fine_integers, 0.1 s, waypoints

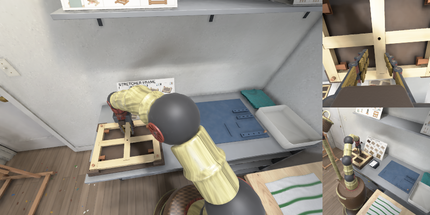R 479 408 907, 0 -1 -100, -10 99 -1, 44. Base. Camera 55 198 1608, 66 -1 -75, -1 -100 0
47920,40801,90683,-1620,31350,-118,4427,0,0,0

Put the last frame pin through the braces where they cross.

48140,33336,94479,2148,31325,-103,4430,48,4,2
